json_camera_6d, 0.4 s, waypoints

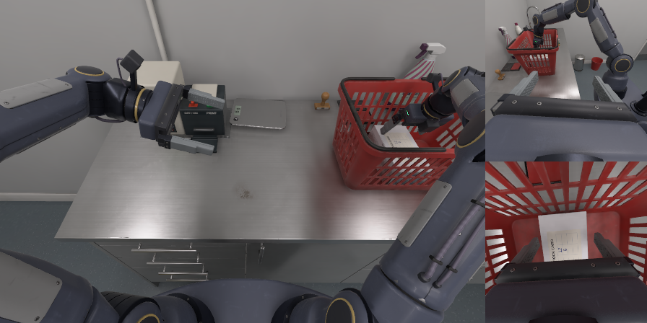R 508 -99 736, 0 32 95, 100 0 -1, 110. L -57 -72 450, 96 24 15, -12 83 -55, 110. Camera 1543, 0 -62 -78
{"right": {"position": [0.508, -0.099, 0.736], "rotation": [0.004, -0.949, 0.316, 1.000, 0.002, -0.006], "gripper": 0.110}, "left": {"position": [-0.057, -0.072, 0.450], "rotation": [0.257, -0.512, -0.820, -0.117, 0.825, -0.552], "gripper": 0.110}}

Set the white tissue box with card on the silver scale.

{"right": {"position": [0.503, -0.075, 0.743], "rotation": [0.004, -0.948, 0.317, 1.000, 0.003, -0.005], "gripper": 0.110}, "left": {"position": [-0.057, -0.071, 0.450], "rotation": [0.257, -0.511, -0.820, -0.117, 0.826, -0.551], "gripper": 0.110}}
